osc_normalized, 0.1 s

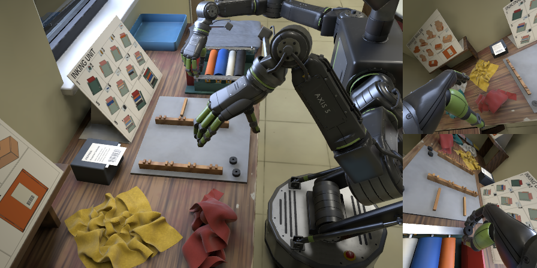R 573 -138 94, 1 -1 -100, 43 91 0, 22, tips 15 26 124, 24 62 126, 7 64 126, -10 40 66, -22 39 60. L 400 447 329, 1 0 -100, -97 -25 -1, 96, tips 15 12 123, 21 -106 124, 4 -106 125, -13 -107 122, -28 -104 102. Base. Camera 347 999 829, 14 -72 -67, -99 -15 -5

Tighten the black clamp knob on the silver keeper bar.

[0.000, 0.000, 0.000, -0.001, -0.001, -0.258, 0.93, 0.004, 0.039, -0.013, -0.003, -0.017, -0.006, -0.003, -0.018, -0.009, 0.000, 0.000, -0.009, 0.000, 0.000, -0.007, 0.000, 0.000, 0.000, 0.000, 0.000, 0.000, -1.00, 0.000, 0.000, 0.000, 0.000, 0.000, 0.000, 0.000, 0.000, 0.000, 0.000, 0.000, 0.000, 0.000, 0.000, 0.000, 0.000, 0.000, 0.000]
